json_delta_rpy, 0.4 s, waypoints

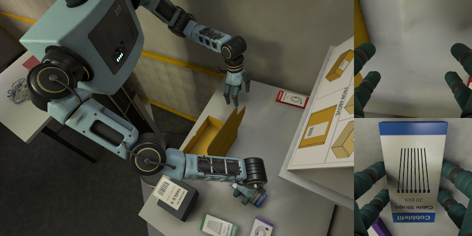R 542 -228 20, 0 0 -100, 47 88 0, 53, tips 18 -34 131, 19 35 131, -19 35 131, -19 -34 131. L 450 126 126, 12 -19 -97, 34 93 -14, 80, tips 19 48 131, 19 -48 131, -19 -47 131, -19 47 131. Base. Camera 515 -429 854, -34 46 -82, 93 29 -22

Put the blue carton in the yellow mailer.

{"right": {"position": {"x": -20.7, "y": -5.6, "z": 73.5}, "grip": 0.34, "thumb": {"thumb_x": 0.0, "thumb_y": 7.4, "thumb_z": -0.8}, "index": {"index_x": 0.0, "index_y": -12.6, "index_z": -1.7}, "middle": {"middle_x": 0.0, "middle_y": -12.7, "middle_z": -1.7}, "ring": {"ring_x": 0.0, "ring_y": 12.5, "ring_z": -1.8}}, "left": {"position": {"x": 0.0, "y": -0.1, "z": 0.0}, "grip": 0.72, "thumb": {"thumb_x": 0.0, "thumb_y": 0.2, "thumb_z": 0.0}, "index": {"index_x": 0.0, "index_y": -0.6, "index_z": -0.1}, "middle": {"middle_x": 0.0, "middle_y": -0.4, "middle_z": 0.0}, "ring": {"ring_x": 0.0, "ring_y": 0.4, "ring_z": 0.0}}, "base": {"forward": -0.1, "left": 0.0, "turn_left": 0.0}}
